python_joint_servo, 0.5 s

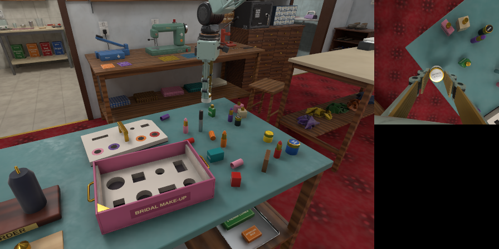R joints -10 71 50 0 58 -36, 1069 185 77, 0 1 -100, -71 70 0, 46. Torso joints 235. Camera 228 739 478, 76 -41 -50, -47 -88 0
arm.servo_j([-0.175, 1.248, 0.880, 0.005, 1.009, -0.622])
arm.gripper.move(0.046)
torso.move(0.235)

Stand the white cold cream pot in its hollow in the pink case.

arm.servo_j([-0.274, 1.132, 1.064, 0.003, 0.945, -0.644])
arm.gripper.move(0.039)
